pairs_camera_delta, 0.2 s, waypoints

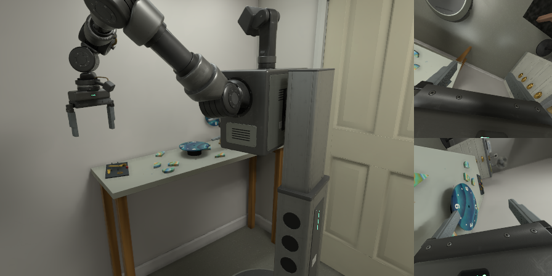R 29 -48 1560, -83 33 -46, -19 -93 -33, 110. L -355 -30 832, 2 96 26, -63 22 -75, 110. Base. Camera 504, -2 -96 -26

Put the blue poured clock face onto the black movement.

R: position x=+19 y=+6 z=+24 rotation rx=+0.9 ry=+3.7 rz=+1.7 | L: position x=+0 y=+0 z=+0
